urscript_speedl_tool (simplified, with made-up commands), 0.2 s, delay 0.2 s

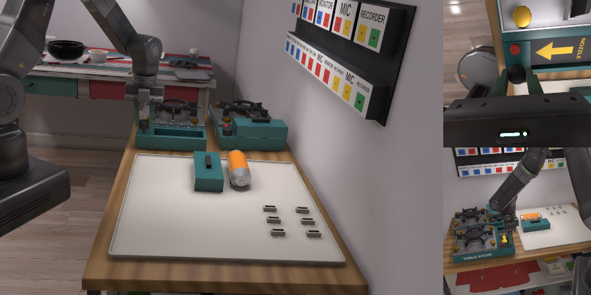R -195 446 1207, 0 100 0, 100 0 9, 31. Base. Camera 532, 4 39 92, 100 -10 0

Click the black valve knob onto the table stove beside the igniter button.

speedl(in_tool([-0.001, -0.001, 0.028, 0.00, 0.00, 0.00]), a=5)
rq_move(254)
set_base([0.000, 0.000, 0.00])
